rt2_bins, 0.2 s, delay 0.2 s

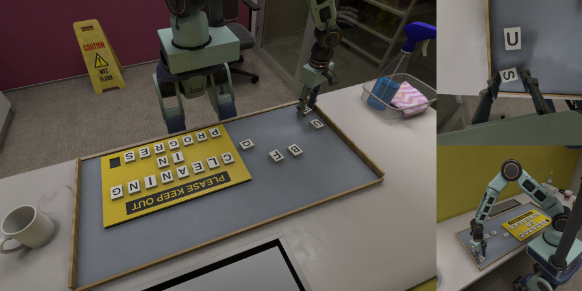R 320 354 791, 0 0 -100, 31 -95 -1, 49. Base. Camera 904 -190 1400, -64 20 -74, 33 94 -4

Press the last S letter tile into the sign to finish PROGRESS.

0 128 128 128 128 128 128 200 128 128 128
